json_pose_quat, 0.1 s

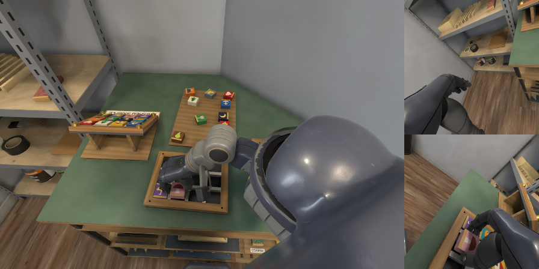R 322 -168 57, -1 1 -100, 75 66 0, 37, tips 14 19 124, 23 71 126, 6 71 125, -10 42 56, -22 42 51. L 373 341 204, 0 0 -100, -100 0 0, 96, tips 15 12 123, 21 -106 124, 4 -106 125, -13 -107 122, -28 -104 102. Base. Head -43 49. Camera 89 -52 591, 48 -45 -75, -68 -73 0
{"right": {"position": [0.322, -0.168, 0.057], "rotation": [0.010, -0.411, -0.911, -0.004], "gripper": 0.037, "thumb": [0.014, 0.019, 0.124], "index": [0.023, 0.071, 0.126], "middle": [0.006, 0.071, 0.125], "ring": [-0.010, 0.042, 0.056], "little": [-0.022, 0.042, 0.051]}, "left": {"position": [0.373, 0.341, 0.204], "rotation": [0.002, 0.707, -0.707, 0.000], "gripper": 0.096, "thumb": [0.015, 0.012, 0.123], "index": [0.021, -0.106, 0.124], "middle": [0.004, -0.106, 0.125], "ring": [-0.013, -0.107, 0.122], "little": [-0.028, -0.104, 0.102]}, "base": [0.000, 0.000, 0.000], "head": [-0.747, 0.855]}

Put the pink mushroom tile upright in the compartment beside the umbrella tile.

{"right": {"position": [0.323, -0.167, 0.049], "rotation": [0.015, -0.414, -0.910, -0.005], "gripper": 0.023, "thumb": [0.015, 0.032, 0.122], "index": [0.023, 0.064, 0.125], "middle": [0.006, 0.066, 0.124], "little": [-0.021, 0.041, 0.052]}, "head": [-0.744, 0.855]}
